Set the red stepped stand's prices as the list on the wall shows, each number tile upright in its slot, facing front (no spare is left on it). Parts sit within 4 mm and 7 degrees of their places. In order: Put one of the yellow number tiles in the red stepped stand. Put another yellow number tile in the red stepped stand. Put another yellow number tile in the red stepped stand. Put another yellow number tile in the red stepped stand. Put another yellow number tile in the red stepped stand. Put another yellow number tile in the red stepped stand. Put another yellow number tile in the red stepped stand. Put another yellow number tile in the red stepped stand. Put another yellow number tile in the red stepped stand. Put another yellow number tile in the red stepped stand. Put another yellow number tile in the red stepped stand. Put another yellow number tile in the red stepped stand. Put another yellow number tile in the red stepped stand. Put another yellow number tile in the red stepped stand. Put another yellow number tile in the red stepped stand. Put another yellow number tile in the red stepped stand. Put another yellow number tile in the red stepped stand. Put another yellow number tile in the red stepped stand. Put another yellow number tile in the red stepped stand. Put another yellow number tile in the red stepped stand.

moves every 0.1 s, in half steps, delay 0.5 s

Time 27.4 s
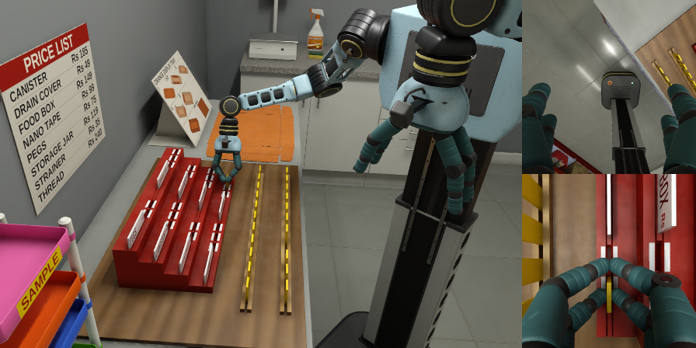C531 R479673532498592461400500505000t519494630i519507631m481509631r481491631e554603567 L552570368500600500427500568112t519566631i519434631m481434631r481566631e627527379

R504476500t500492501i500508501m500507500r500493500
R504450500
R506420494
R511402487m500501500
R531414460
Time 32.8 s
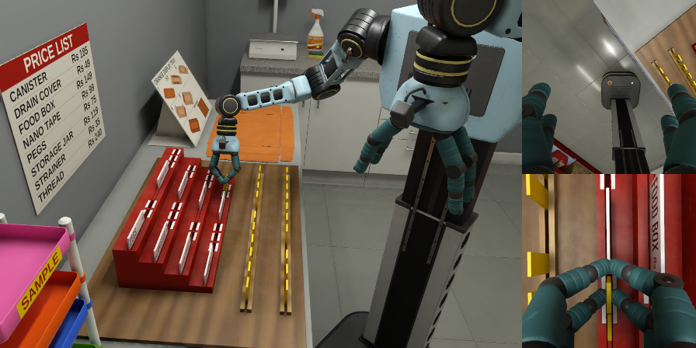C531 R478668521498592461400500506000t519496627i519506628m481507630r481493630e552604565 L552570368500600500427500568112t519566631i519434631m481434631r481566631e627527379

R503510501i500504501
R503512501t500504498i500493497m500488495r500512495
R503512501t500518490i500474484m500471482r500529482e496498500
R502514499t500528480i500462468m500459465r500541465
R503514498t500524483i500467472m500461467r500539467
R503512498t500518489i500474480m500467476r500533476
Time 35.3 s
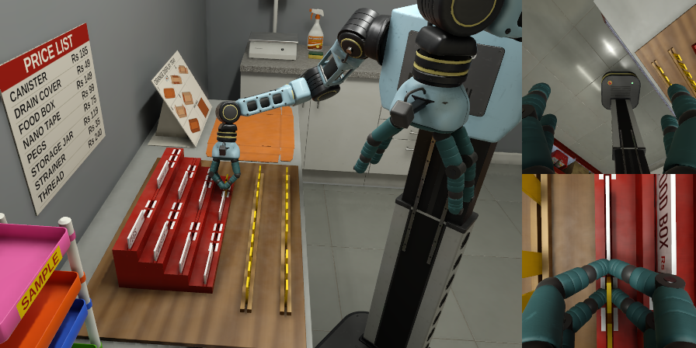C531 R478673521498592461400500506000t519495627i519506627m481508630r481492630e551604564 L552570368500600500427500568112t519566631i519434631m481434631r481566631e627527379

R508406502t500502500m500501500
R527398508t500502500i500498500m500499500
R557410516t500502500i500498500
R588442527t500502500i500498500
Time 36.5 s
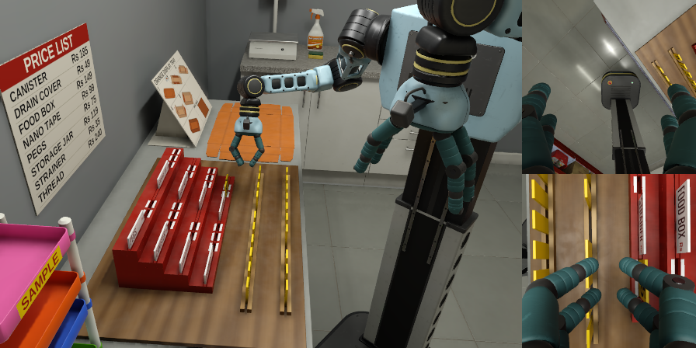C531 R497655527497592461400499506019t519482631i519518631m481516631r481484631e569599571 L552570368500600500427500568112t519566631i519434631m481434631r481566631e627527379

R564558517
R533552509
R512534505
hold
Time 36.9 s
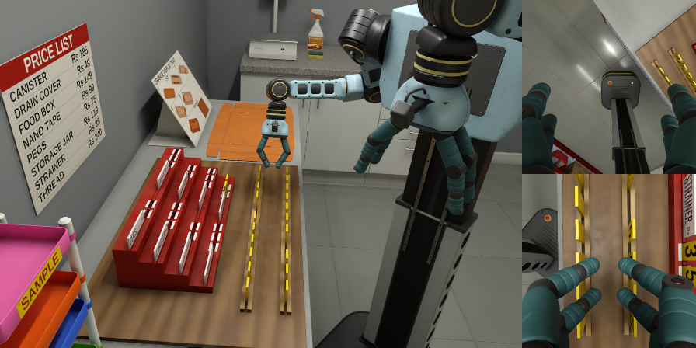C531 R517660533497592461400499506017t519483631i519517631m481516631r481484631e593602560 L552570368500600500427500568112t519566631i519434631m481434631r481566631e627527379

hold
hold
hold
R503518501t500505500i500496500m500495500r500506500
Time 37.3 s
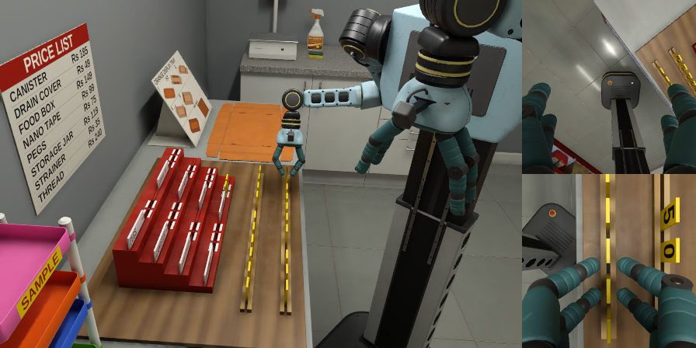C531 R527668536497592461400499505016t519484631i519516631m481516631r481484631e603603550 L553570368500600500427500568112t519566631i519434631m481434631r481566631e627527379

R501534502
R501534502t500505500i500495500m500495500r500506500
R501522502t500505500i500495500m500495500r500506500
Rt500505500i500495500m500495500r500506500
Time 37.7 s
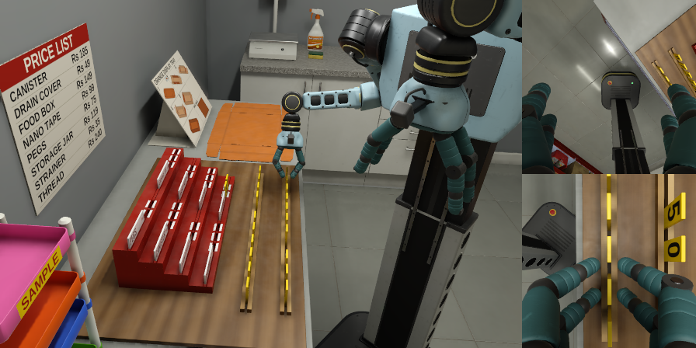C531 R527670536498592461400500505016t519484631i519516631m481516631r481484631e603603550 L552570368500600500427500568112t519566631i519434631m481434631r481566631e627527379

Rt500505500i500495500m500495500r500506500
Rt500505500i500495500m500500499r500501499
Ri500495500m500500499
Rt500507496i500489495m500486494r500514493
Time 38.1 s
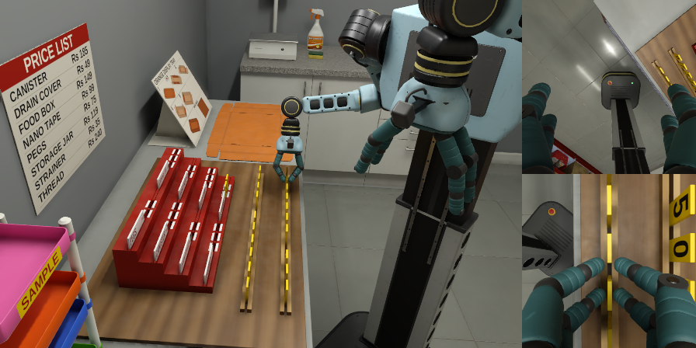C531 R527674536498592461400500505007t519489631i519512631m481512631r481489631e602604550 L552570368500600500427500568112t519566631i519434631m481434631r481566631e627527379

Rt500511494i500484491m500480491r500521490
Rt500520487i500471479m500467479r500533478
R503494501t500529478i500460463m500457462r500544461
R503476501i500460463m500456461r500543460
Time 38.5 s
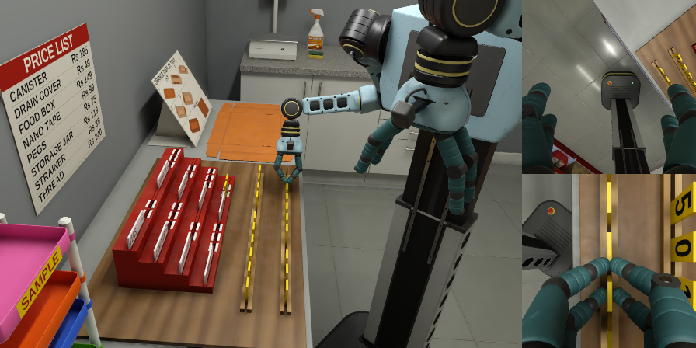C531 R527675536498592461400500505000t519494632i519508631m481510632r481491632e602604549 L553570368500600500427500568112t519566631i519434631m481434631r481566631e627527379

R498454501m500457462
R480430504r500543461
R456416506
R422430509
R395452512
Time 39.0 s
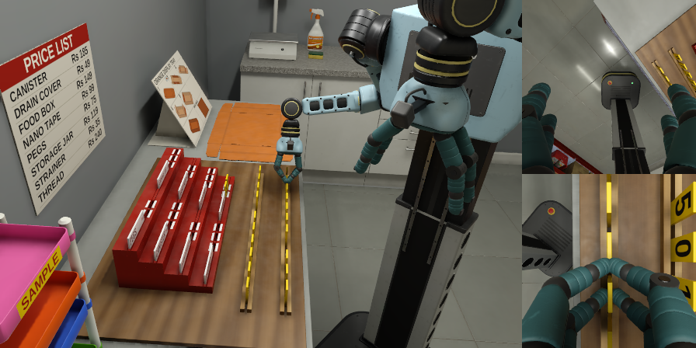C531 R527674536498592461400500505000t519496630i519505630m481508631r481494631e602604549 L552570368500600500427500568112t519566631i519434631m481434631r481566631e627527379

R378474515t500525481i500463467m500459465r500541464
R369484515t500519486i500469475m500464474r500535473
R367488516t500513491i500477483m500471482r500529481
R369488515t500507495i500486491m500479489r500521489
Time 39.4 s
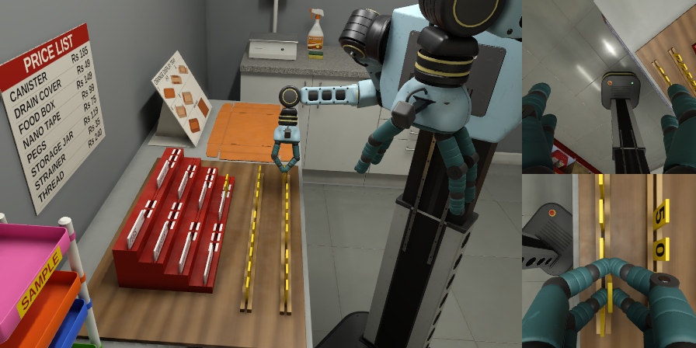C531 R523663537498592462400500505000t519497629i519506630m481508631r481494631e601603552 L553570368500600500427500568112t519566631i519434631m481434631r481566631e627527379

R369488515t500501499i500496497m500489495r500512495
R369488515501502502500t500497501i500502500m500494498r500506498
R372490516i500502500
R380496514
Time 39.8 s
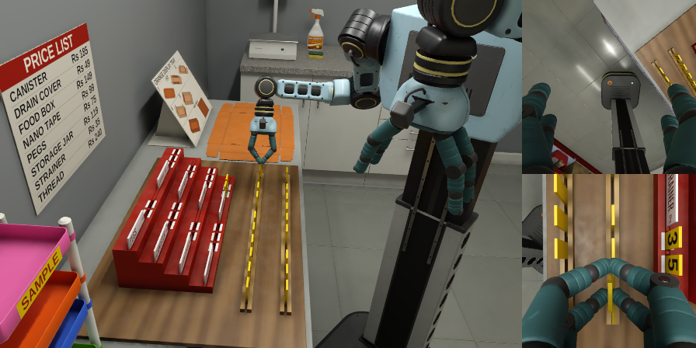C531 R503659539499592461400501505000t519496629i519505630m481508631r481494631e584608559 L552570368500600500427500568112t519566631i519434631m481434631r481566631e627527379

R406508511t500505497i500493496m500485493r500515492
R438520507t500517490i500475484m500468480r500532479
R471518505t500526481i500463468m500457463r500543462
R490512503t500521486i500470476m500461470r500539469
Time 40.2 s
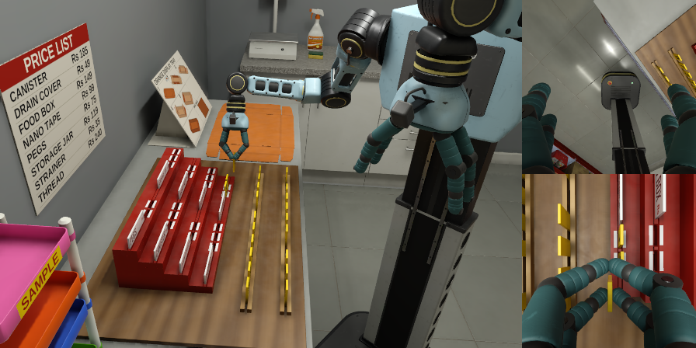C531 R482657541499592461400501505000t519493629i519507629m481509632r481493632e562609562 L552570368500600500427500568112t519566631i519434631m481434631r481566631e627527379

Rt500514491i500478484m500468478r500532477
Rt500508495i500486491m500476486r500524485
Rt500501499i500495497m500485492r500516492
Rt500495503i500505502m500494498r500506498
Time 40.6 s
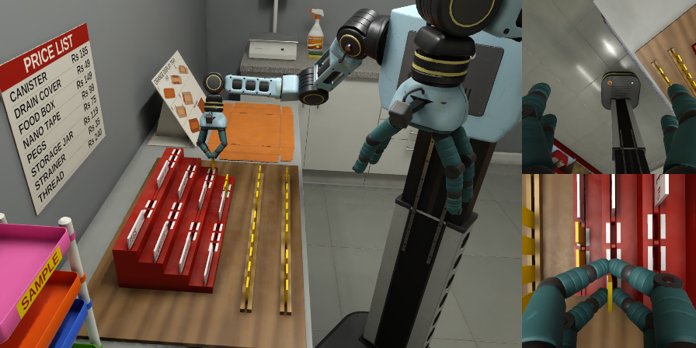C531 R466659543499592461400501505000t519495628i519505628m481508631r481494631e545606560 L552570368500600500427500568112t519566631i519434631m481434631r481566631e627527379

Rt500495502i500505502
R503500501
R504504500t500505498i500494497m500485493r500515493
R504508500t500519490i500475484m500468480r500531479
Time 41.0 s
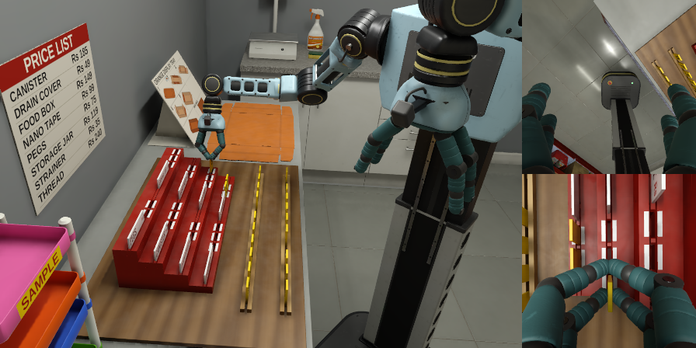C531 R466660543498592461400500506000t519495627i519505627m481509631r481494631e543606560 L553570368500600500427500568112t519566631i519434631m481434631r481566631e628527379

R504512500t500528481i500462468m500456462r500543461
R503512501t500524483i500467472m500458464r500542463
R503514501t500517489i500474481m500464473r500536472
R503514501t500511494i500482489m500471482r500529481
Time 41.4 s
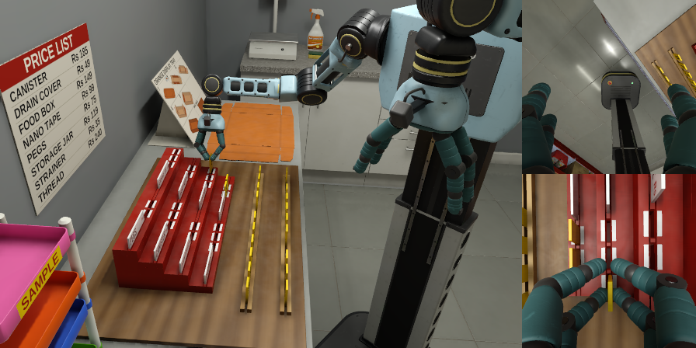C531 R465660543498592461400500506003t519490629i519510629m481510632r481493632e543606560 L552570368500600500427500568112t519566631i519434631m481434631r481566631e627527379

R503514501t500505498i500491495m500479489r500521488
R502512499t500498501i500500499m500488495r500512494
Rt500495502i500506502m500494497r500506497
Rm500494497
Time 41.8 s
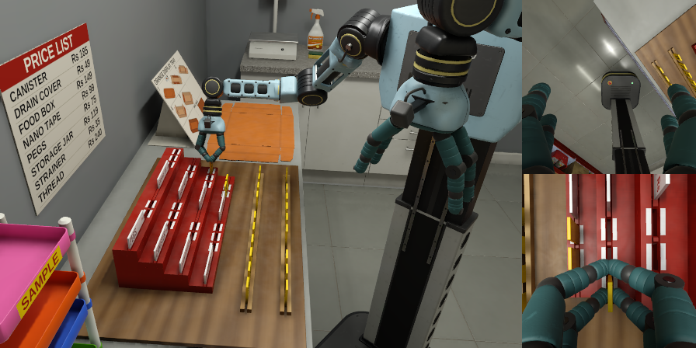C531 R466663543498592461400500506000t519496627i519505627m481508631r481494631e543606559 L552570368500600500427500568112t519566631i519434631m481434631r481566631e627527379

Rt500499500i500500501m500490495r500511495
Rt500514492i500480488m500472483r500528482
Rt500526483i500465472m500459467r500541466
Rt500526482i500465469m500456462r500544460
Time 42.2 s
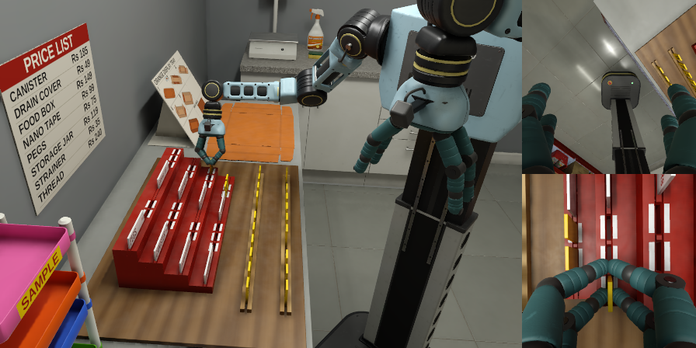C531 R466665543498592461400500506000t519493628i519506627m481509632r481493632e543607559 L552570368500600500427500568112t519566631i519434631m481434631r481566631e627527379

Rt500520487i500472477m500461469r500539468
Rt500514492i500479486m500467478r500533477
Rt500508496i500487492m500474485r500526484
Rt500502500i500496498m500483492r500517492
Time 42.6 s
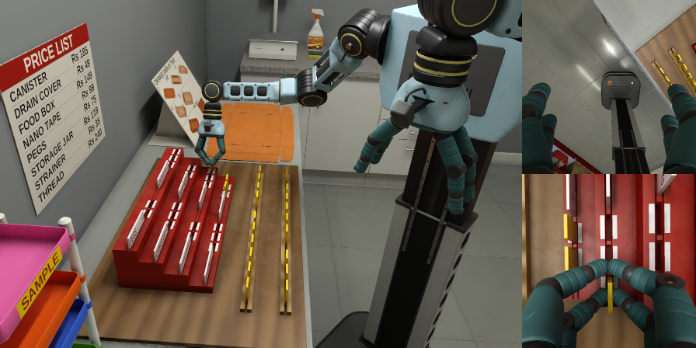C531 R466665543498592462400500506000t519494627i519505626m481509631r481494631e543607558 L552570368500600500427500568112t519566631i519434631m481434631r481566631e627527379

Rt500495502i500505502m500492497r500508497
Rt500494503i500507503m500494498r500506498
hold
Rt500509496i500488494m500478489r500522488
Rt500512495i500485493
R503502501t500504499i500494498m500489494r500511494
Rt500490502i500510503m500502498r500497498
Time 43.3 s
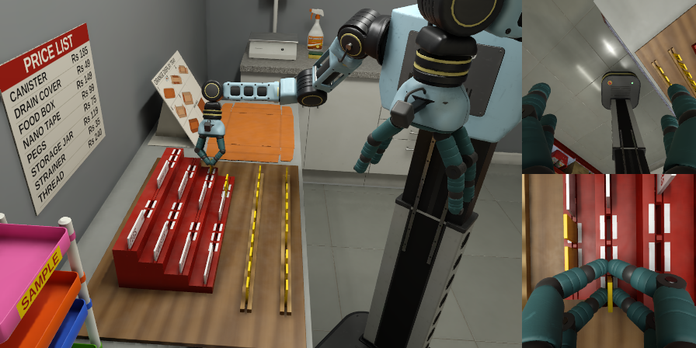C531 R466665543498592462400500506000t519492628i519507627m481509631r481493632e543607558 L552570368500600500427500568112t519566631i519434631m481434631r481566631e627527379

R503500501t500486503i500515504m500507499r500491499
R504488500i500514504m500508500r500490500
R503464501i500508503m500507501r500491501
R504434500t500499501m500503501r500496501
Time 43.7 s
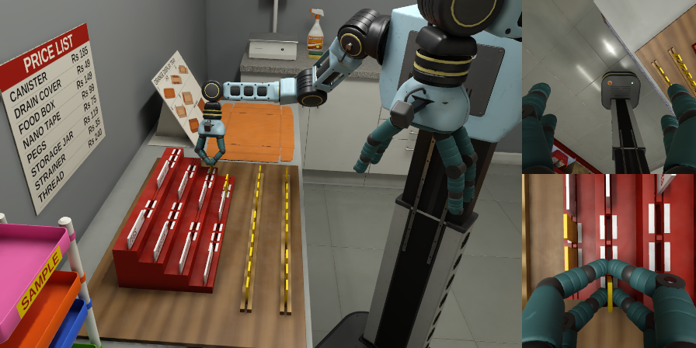C531 R466665543498592462400500506000t519494628i519506627m481509631r481493632e543607558 L552570368500600500427500568112t519566631i519434631m481434631r481566631e627527379

R507404496t500501500i500500501r500499500
R522396481t500502500i500499500
R546412459i500498500r500501500
R569444434
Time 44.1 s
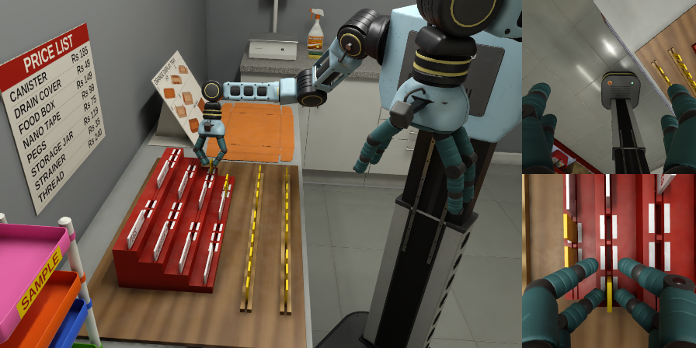C531 R466665543498592461400500506021t519481631i519518630m481515631r481486631e543607558 L552570368500600500427500568112t519566631i519434631m481434631r481566631e627527379

R585478419t500501500
R594504409i500499500
R597518407t500501500
R599524406t500501500i500499500
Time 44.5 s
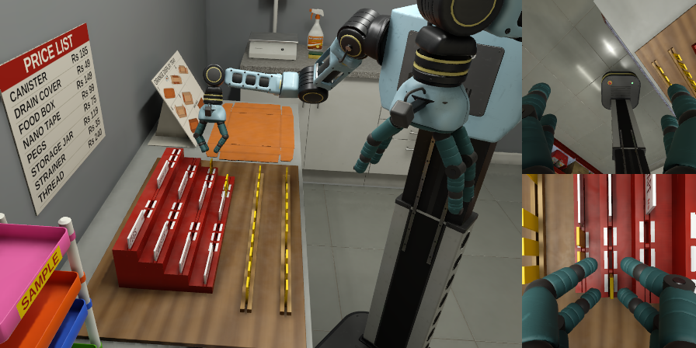C531 R467650542497592462400499506021t519482631i519519632m481517631r481483631e545605561 L552570368500600500427500568112t519566631i519434631m481434631r481566631e627527379

R599526406
R598526405i500499500
R598524405
R600524404
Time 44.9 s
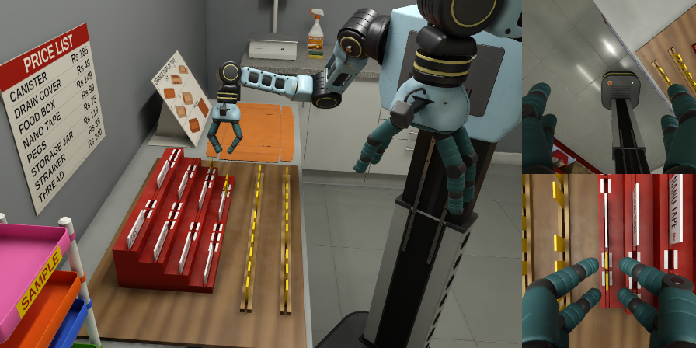C531 R480647529497593462400499506019t519483631i519518631m481517631r481484631e555609560 L552570368500600500427500568112t519566631i519434631m481434631r481566631e627527379

R598524405
R598526405
R596526406
R592534410
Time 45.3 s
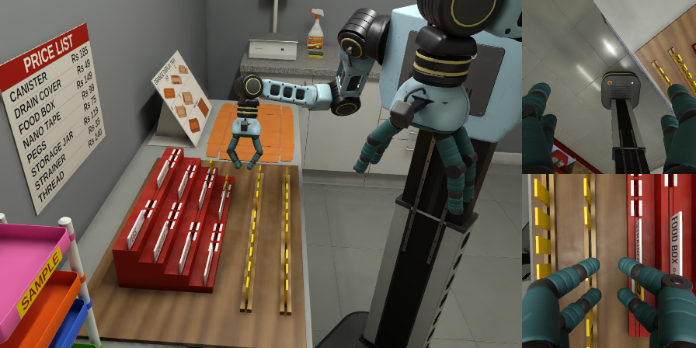C531 R495651514497593462400500506017t519483631i519517631m481517631r481484631e568612557 L552570368500600500427500568112t519566631i519434631m481434631r481566631e627527379

R583548419
R566560438
R541562463
R521552484
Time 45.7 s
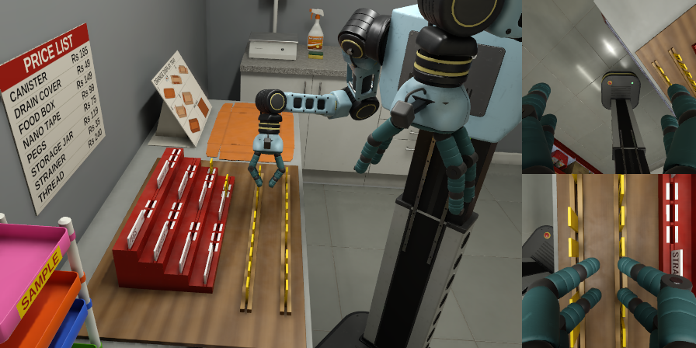C531 R511656498497592462400500506017t519483631i519516631m481517631r481484631e580613553 L552570368500600500427500568112t519566631i519434631m481434631r481566631e627527379

R507534496
hold
hold
hold
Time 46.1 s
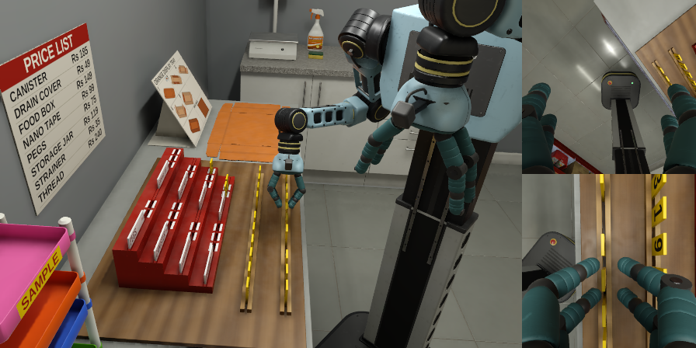C531 R524665485498592462400500506017t519483631i519516631m481517631r481484631e590613548 L553570368500600500427500568112t519566631i519434631m481434631r481566631e627527379

hold
R501516502498500501500t500505500i500494500m500494500r500505500
R501532502
R501532502t500505500i500494500r500505500
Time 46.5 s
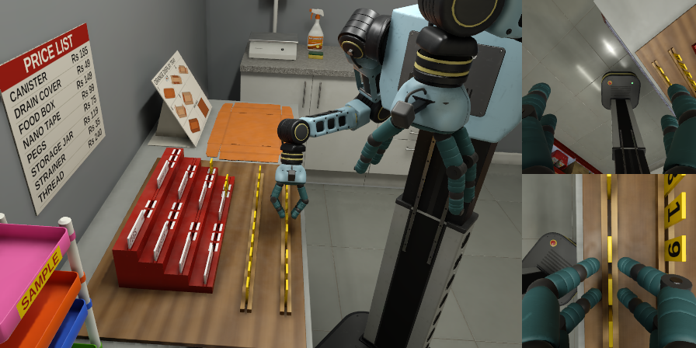C531 R525670484498592461400500505017t519483631i519516631m481517631r481484631e590613547 L552570368500600500427500568112t519566631i519434631m481434631r481566631e627527379

R500522500t500505500i500494500m500494500r500505500
Rt500505500i500494500m500494500r500505500
Rt500505500i500494500m500494500r500505500
R501500502t500505500m500499500r500501500
Rt500507497i500488494m500487494r500513494
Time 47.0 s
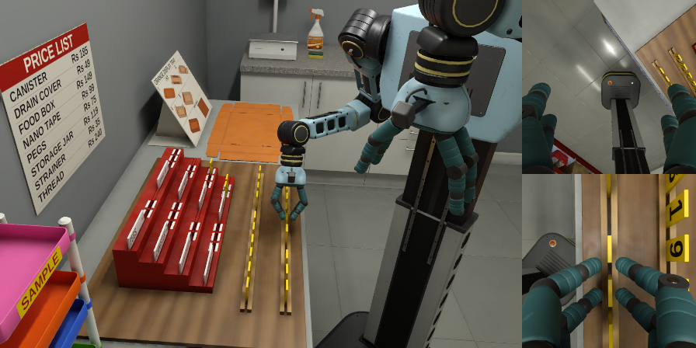C531 R525672484498592461400500505010t519487631i519513631m481513631r481487631e590613547 L553570368500600500427500568112t519566631i519434631m481434631r481566631e627527379

Rt500510494i500483490m500481490r500519490
Rt500503498i500493496m500491496r500509496
Rt500513492i500478486m500476486r500523486
R503494501t500524484i500465471m500463470r500537471
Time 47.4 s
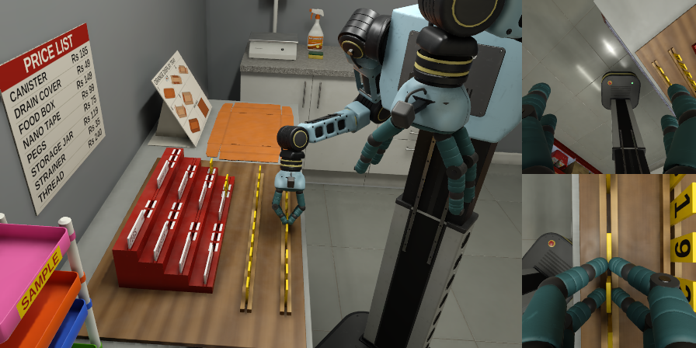C531 R525675484498592461400500505000t519492631i519507632m481509632r481490632e590613546 L553570368500600500427500568112t519566631i519434631m481434631r481566631e627527379

R503474501t500528479i500460462m500457461r500543462
R499452503i500460463
R482428517r500542463e490500506
R462418535t500526481
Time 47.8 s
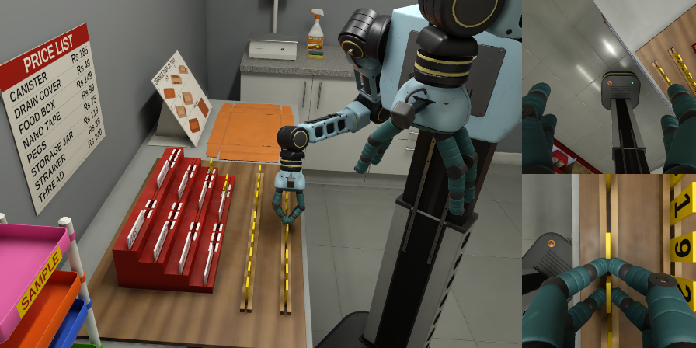C531 R525675484498592461400500505000t519494630i519505631m481508631r481492631e590613546 L553570368500600500427500568112t519566631i519434631m481434631r481566631e627527379

R434432555t500525481i500461463
R414456573t500521485i500466471m500463470r500537471
R400476583t500515490i500473479m500469478r500531479
R393486587t500509494i500482487m500477486r500523486
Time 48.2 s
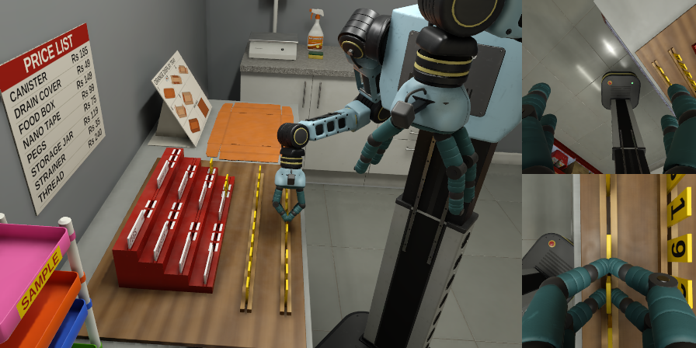C531 R525671484497592461400500506000t519496629i519504630m481507631r481493631e590613547 L553570368500600500427500568112t519566631i519434631m481434631r481566631e627527379

R392488590t500503498i500491494m500485493r500515493
R392490590t500497501i500501500m500495498r500505498
R394490589t500496501i500503500m500496498r500504498
R394490589m500495498
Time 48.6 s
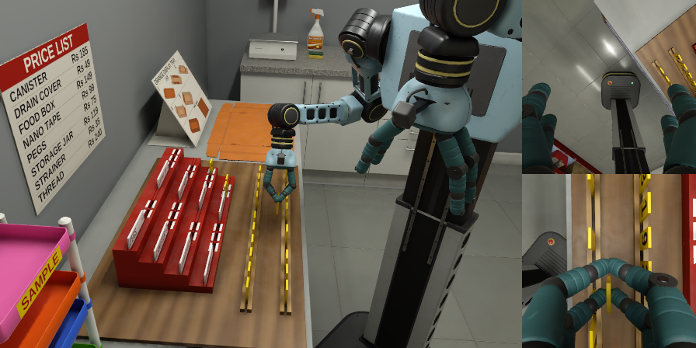C531 R516660491498592461400500505000t519495628i519504630m481507631r481493631e584614549 L553570368500600500427500568112t519566631i519434631m481434631r481566631e627527379

R394490589t500504498i500493496m500487494r500513494
R394490589t500517490i500475483m500470480r500530481
R395494588t500527482i500463468m500458464r500542465
R401498582t500524484i500467471m500459465r500541466
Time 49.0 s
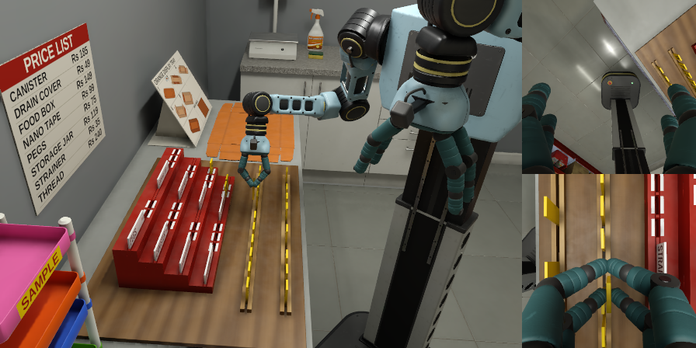C531 R498659506498592460400500505000t519493629i519505629m481508631r481492631e571615553 L552570368500600500427500568112t519566631i519434631m481434631r481566631e627527379

R424510565t500518489i500474480m500466474r500534475
R451520543t500511493i500482487m500473482r500527483
R476520523t500505497i500491494m500481489r500519490
Rt500499500i500500499m500490495r500510495
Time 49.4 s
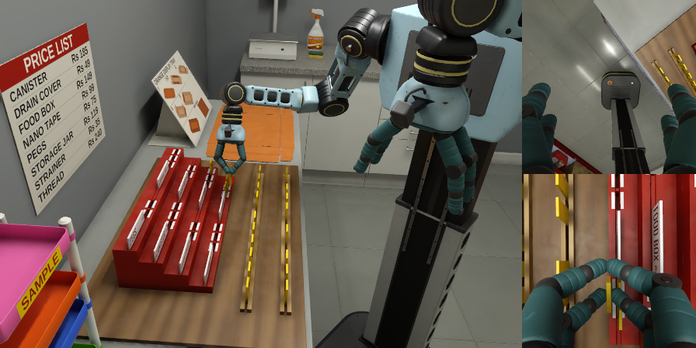C531 R480657520498592460400500505000t519492628i519504628m481507631r481492631e557612556 L552570368500600500427500568112t519566631i519434631m481434631r481566631e627527379

Rt500495502i500506502m500495498r500504498
Rm500495498
R503500501i500504502r500505498
Rt500511495i500485492m500478488r500522488
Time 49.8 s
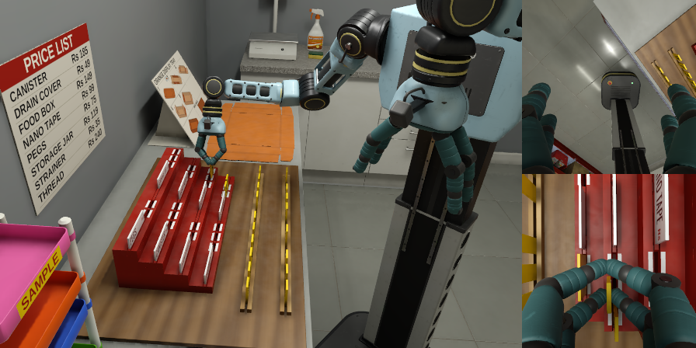C531 R466658531498592460400500505000t519493627i519503627m481507631r481493631e544609557 L552570368500600500427500568112t519566631i519434631m481434631r481566631e627527379

Rt500524486i500468476m500463472r500537473
Rt500529481i500462466m500457461r500543462
Rt500521487i500471476m500462469r500538470
R503502501t500515492i500478485m500468478r500531479
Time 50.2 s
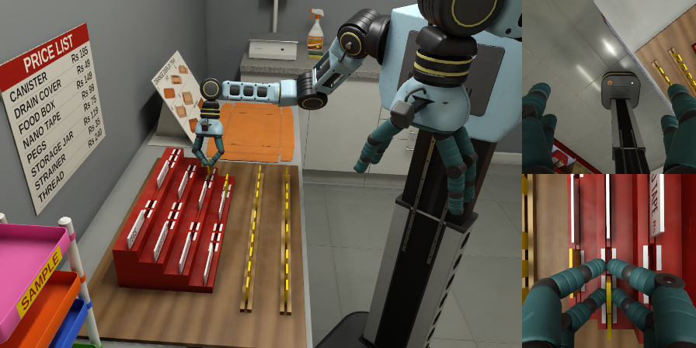C531 R465660533498592461400500505002t519489629i519507628m481508631r481491631e543608556 L552570368500600500427500568112t519566631i519434631m481434631r481566631e628527379

R503508501t500508496i500486491m500476485r500524486
R503516501t500502499i500495497m500484492r500515492
R503522501t500496502i500504502m500494497r500506498
R504524500t500495503i500506503m500495499r500504499
R504520500t500496502m500495498
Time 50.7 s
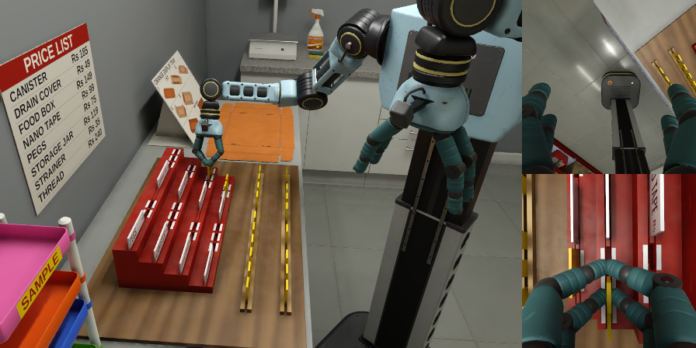C531 R465660533498592461400500506000t519493627i519503626m481507631r481493630e543608556 L552570368500600500427500568112t519566631i519434631m481434631r481566631e627527379

Rt500503499i500497499m500489495r500511495
R503504501t500517491i500477485m500471482r500529482
Rt500528482i500463469m500459465r500541466
Rm500459464r500541465
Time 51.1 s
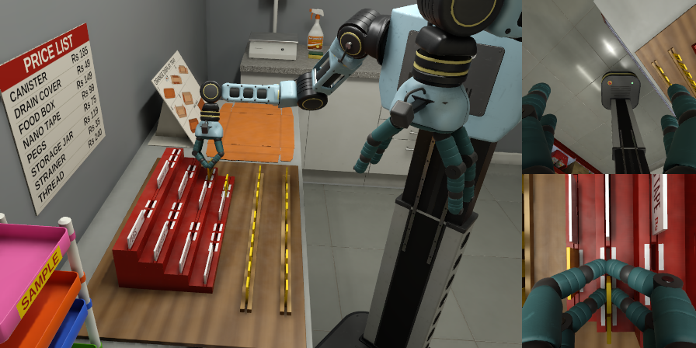C531 R465663533498592461400500506000t519491628i519504627m481508631r481492631e543609556 L552570368500600500427500568112t519566631i519434631m481434631r481566631e627527379

Rt500518489i500475480m500465473r500535474
Rt500511494i500482488m500472482r500528482
Rt500505497i500491494m500480489r500520489
Rt500499501i500499500m500489495r500511495
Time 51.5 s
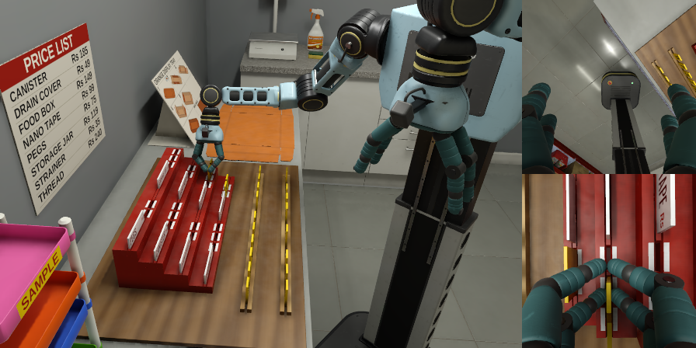C531 R465665533498592461400500506000t519492628i519504627m481508631r481492631e543609555 L552570368500600500427500568112t519566631i519434631m481434631r481566631e627527379

Rt500495502i500507503m500496498r500504498
Rt500495502
Ri500505502m500495498r500505498
Rt500511495i500485491m500478488r500522488
Rt500518491i500475484m500470481r500529482
R503500501t500512495i500483491m500478488r500521488
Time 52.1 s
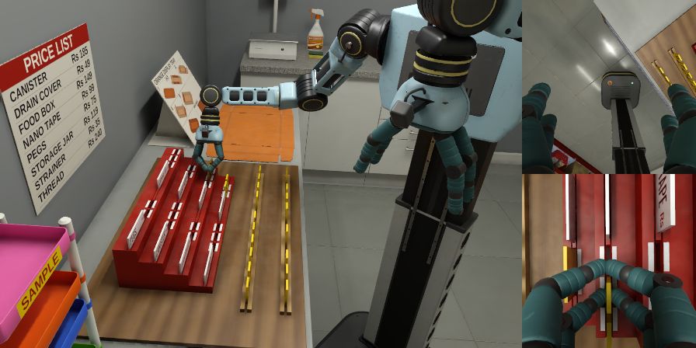C531 R465665533498592461400500506000t519492628i519503626m481507631r481492631e543609555 L552570368500600500427500568112t519566631i519434631m481434631r481566631e627527379

Rt500497501i500504501m500495496r500505496
Rt500488504i500516505m500508500r500493500
R502494499t500487504i500518505m500510501r500492501
R502474499t500491502i500514504m500510501r500491501
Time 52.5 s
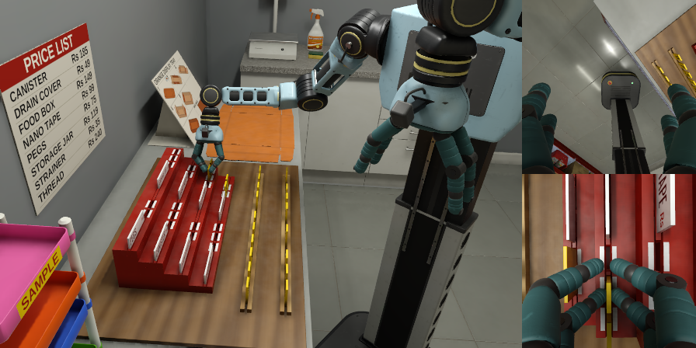C531 R465665533498592461400500506001t519489629i519507628m481508631r481492631e543609555 L552570368500600500427500568112t519566631i519434631m481434631r481566631e627527379

R503448498i500506502m500505501r500495501
R509414500t500501500r500498500
R519394497i500499500m500499500
R551406492t500502500i500498500
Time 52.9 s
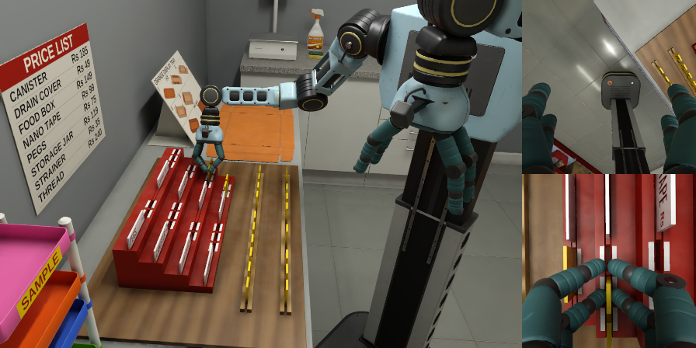C531 R465665533498592461400500506007t519486630i519510628m481510630r481489630e543609555 L552570368500600500427500568112t519566631i519434631m481434631r481566631e627527379

R585436487
R615476484
R630506483t500501500i500499500
R635524480i500499500
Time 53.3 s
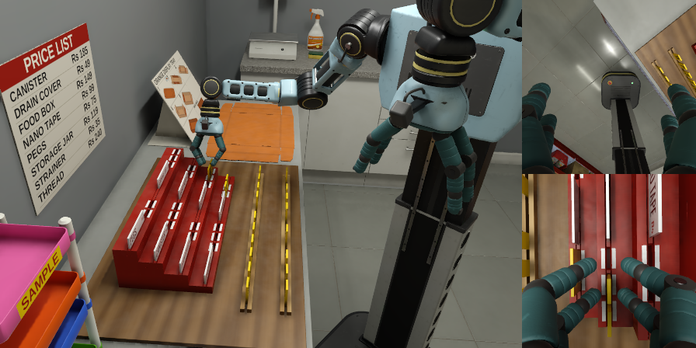C531 R465656533497592461400499506022t519481631i519519631m481517631r481483631e543608557 L552570368500600500427500568112t519566631i519434631m481434631r481566631e627527379

R635532480
R635534480t500501500i500499500
R635534480
R637536479
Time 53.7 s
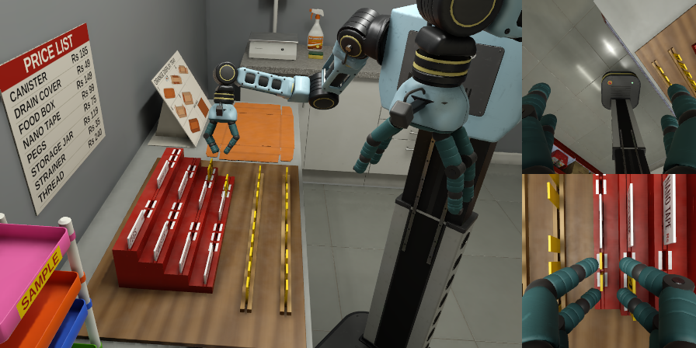C531 R478647531497592461400499506019t519482631i519518631m481516631r481483631e553609559 L552570368500600500427500568112t519566631i519434631m481434631r481566631e627527379

R635538480
R623550482
R603562484
R569568489
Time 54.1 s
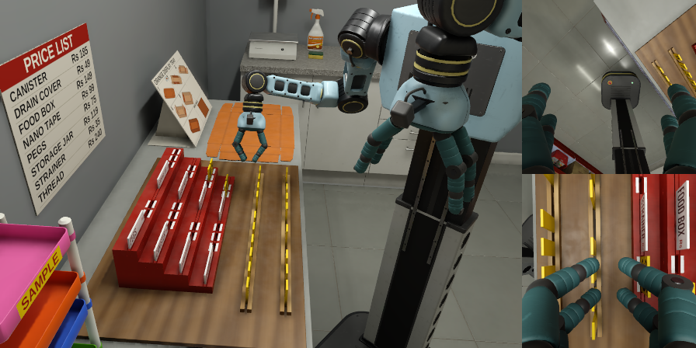C531 R499652527497592461400499506017t519483631i519517631m481516631r481483631e574611558 L552570368500600500427500568112t519566631i519434631m481434631r481566631e627527379

R538564495
R516546500501498497500
hold
hold
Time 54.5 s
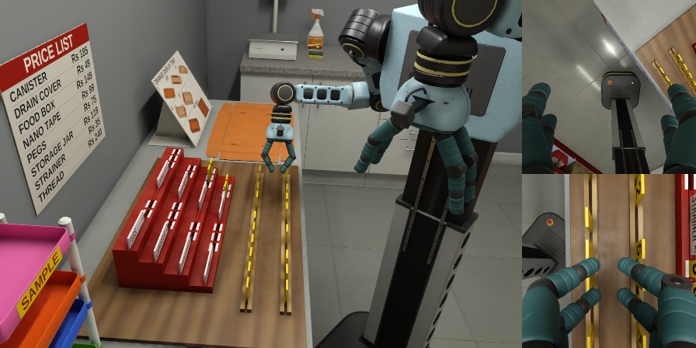C531 R520659524497592461400499506017t519484631i519517631m481516631r481483631e596606553 L553570368500600500427500568112t519566631i519434631m481434631r481566631e627527379

hold
hold
R500516500t500505500i500495500m500495500r500504500
R498532501
